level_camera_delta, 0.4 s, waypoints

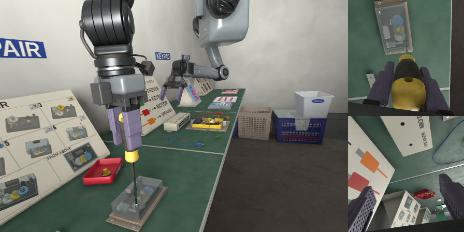R -35 159 991, -33 79 -52, 85 0 -53, 94. L -101 129 338, 0 100 1, 75 0 -66, 36. Base. Camera 320, -2 25 97, 100 7 0

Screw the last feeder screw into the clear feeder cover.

R500500501500500500500 L501505501500602500464 B500500500
